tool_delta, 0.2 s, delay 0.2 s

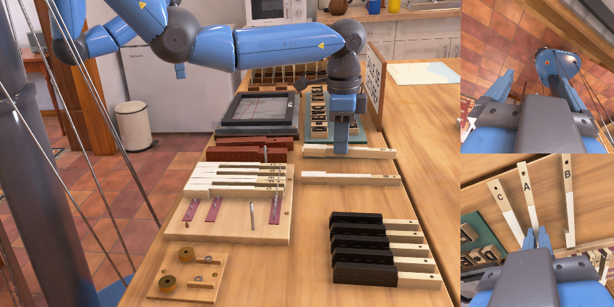R 207 364 759, 0 100 0, -28 0 -96, 11. L -186 284 1236, 0 100 0, 17 0 -99, 94. Base. Camera 1294, -4 43 90, 100 9 0

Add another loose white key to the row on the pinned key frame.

R471529448500500498497 L500500500 B500500500
